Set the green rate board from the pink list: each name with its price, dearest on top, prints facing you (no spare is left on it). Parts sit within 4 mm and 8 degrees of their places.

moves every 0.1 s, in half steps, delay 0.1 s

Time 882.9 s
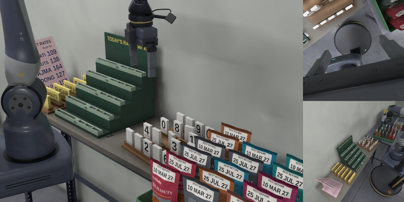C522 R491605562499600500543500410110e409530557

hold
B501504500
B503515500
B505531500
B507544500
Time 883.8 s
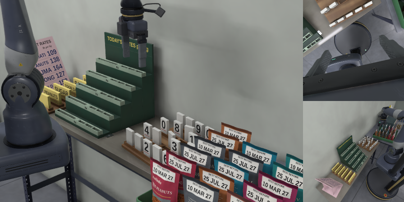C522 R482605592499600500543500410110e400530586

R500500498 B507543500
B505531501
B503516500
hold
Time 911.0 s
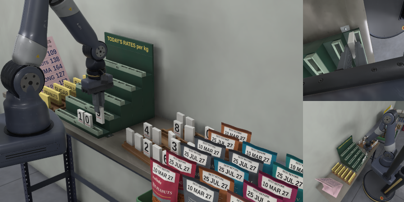C522 R446670642500600499426500433011e417535618

R488520503
R496506501
hold
hold
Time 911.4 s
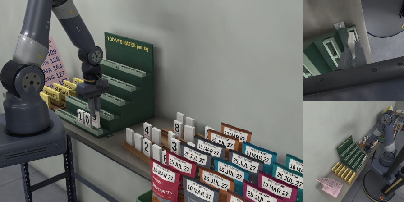C522 R443674643500600500426500433011e419536622

hold
hold
R502500498
hold
R502500498
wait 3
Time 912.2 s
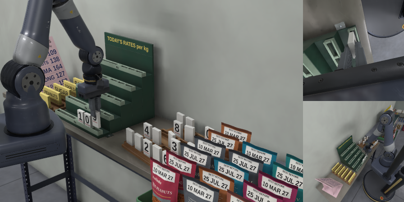C522 R443674643500600500426500433011e420537622

R498500498
R498506498
R498510500500500502500
R496510500
R498510500
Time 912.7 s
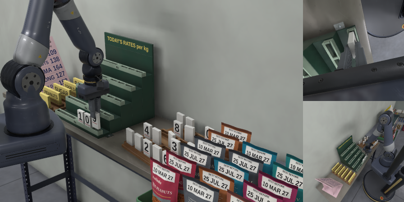C522 R443675643499600500426499433011e421538623

R498510498
R500510498
R500510498
R500510498
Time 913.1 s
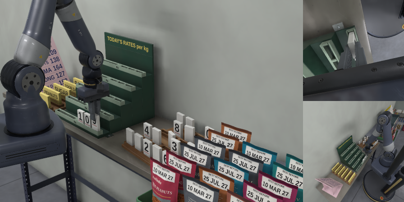C522 R443678643499600500426499433011e423539625

R500510500
R498510500
R498510498
R500508498
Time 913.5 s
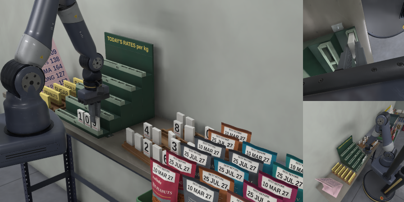C522 R443680643499600500426499433011e425540627

hold
hold
R500500498
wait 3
R500500500500500500516
hold
